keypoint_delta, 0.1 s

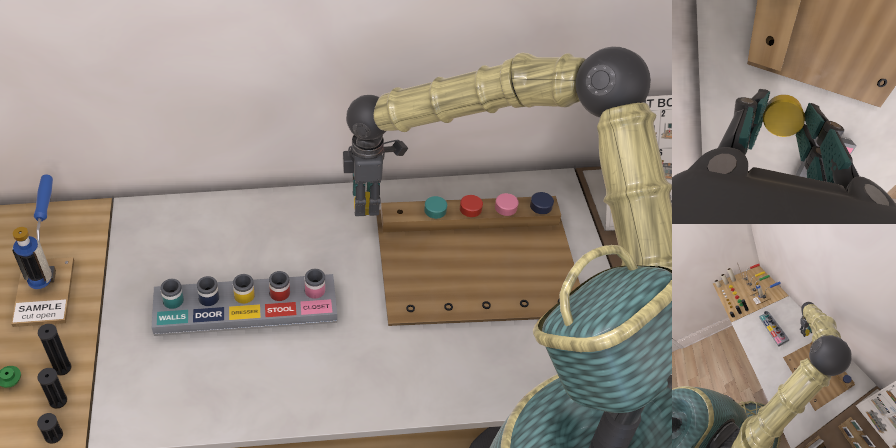R 59 1407 1317, 0 100 0, 6 0 -100, 47. Base. Camera 1551, 0 75 66, 100 0 0

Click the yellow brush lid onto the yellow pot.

R454500469500501491500501507 B500500500
